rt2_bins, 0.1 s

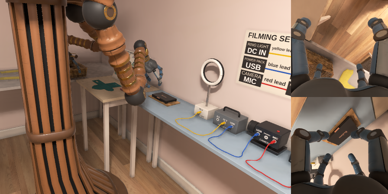R 585 215 159, 46 8 -88, 87 14 47, 91, tips 0 -54 178, 57 0 179, 0 57 179, -57 0 179. L 72 831 107, 0 0 -100, 0 -100 0, 195, tips 0 110 179, 110 0 179, 0 -110 179, -110 0 179. Camera -146 -1084 599, 43 83 -35, 90 -44 5

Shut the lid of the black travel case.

0 121 127 132 127 133 127 92 128 122 128 132 128 128 128 133 128 124 128 128 128 128 128 128 128 128 0 128 128 128 128 128 128 128 128 128 128 128 128
